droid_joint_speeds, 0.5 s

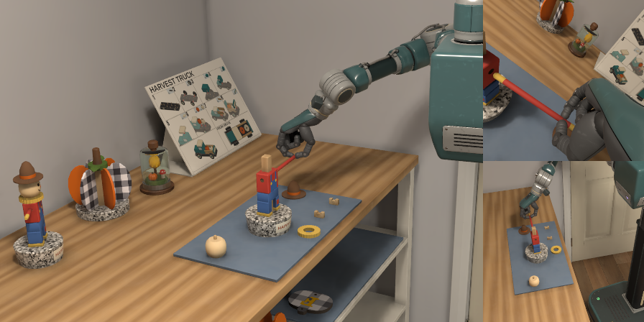R joints 72 71 -90 119 46 -52 66, 506 -220 138, 0 13 -99, 100 -1 0, 0, tips 19 37 106, 19 54 108, 6 45 62, -10 44 55, -22 42 50. Torso joints 789. Base. Camera -116 1485 816, 39 -85 -35, -92 -40 -5

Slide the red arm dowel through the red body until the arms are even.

[-0.01, -0.04, 0.01, 0.01, -0.02, -0.02, 0.05, 1.00, 0.000, 0.000, 0.000, 0.000, 0.000, 0.000, 0.000, 0.000, 0.000, 0.000, 0.000, 0.000, 0.000, 0.000, 0.000, 0.000, 0.000, 0.000, 0.000]
